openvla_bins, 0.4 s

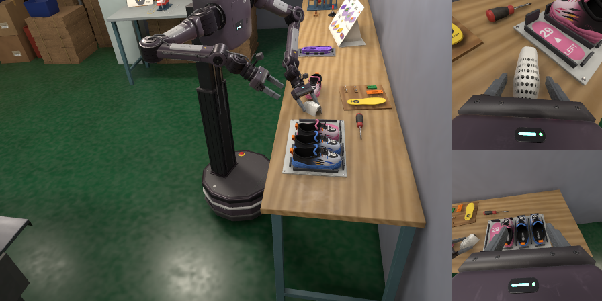R 218 -245 1480, 85 51 11, -27 61 -74, 82. L 459 -239 1944, 45 87 -17, -86 38 -34, 82. Base. Camera 1061, -12 -79 -60

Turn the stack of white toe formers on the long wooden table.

128 128 128 128 128 128 190 128 128 129 128 128 128 167 128 128 128
